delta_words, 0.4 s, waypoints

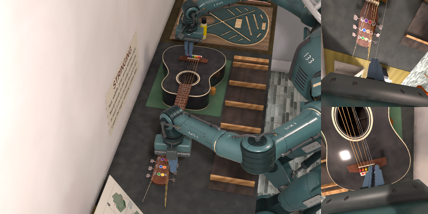R 93 1266 1683, -2 100 0, -97 -2 23, 5. L 16 1232 1023, 0 100 -9, 99 -1 -14, 0. Base. Camera 2086, -1 69 73, 100 2 0

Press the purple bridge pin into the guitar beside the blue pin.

R down 10 tipaway 0 close 5 L right 0 B500500500
